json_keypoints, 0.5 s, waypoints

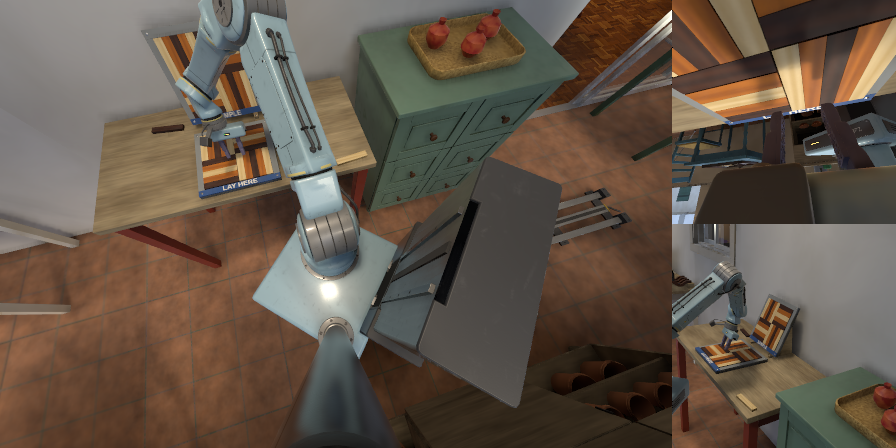R 514 -128 75, -27 28 -92, -72 -69 0, 38. Camera -33 135 685, 17 -32 -93, -88 -48 0
{"arm": {"points": [547.0, -161.7, 185.2, 534.9, -107.8, 74.9, 493.3, -147.5, 75.0]}}

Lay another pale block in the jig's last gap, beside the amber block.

{"arm": {"points": [503.2, -116.0, 271.2, 516.7, -87.5, 151.6, 473.6, -129.2, 151.8]}}
